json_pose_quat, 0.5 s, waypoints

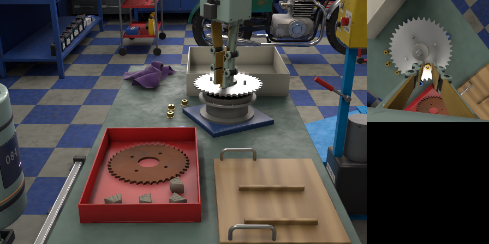R 696 167 147, 0 0 -100, 61 -79 0, 25. Camera 635 -1069 561, -4 91 -41, 100 4 -1
{"arm": {"position": [0.696, 0.167, 0.147], "rotation": [0.000, -0.946, -0.324, 0.000], "gripper": 0.025}}

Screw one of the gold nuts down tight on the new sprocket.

{"arm": {"rotation": [0.000, -0.731, -0.683, 0.000]}}
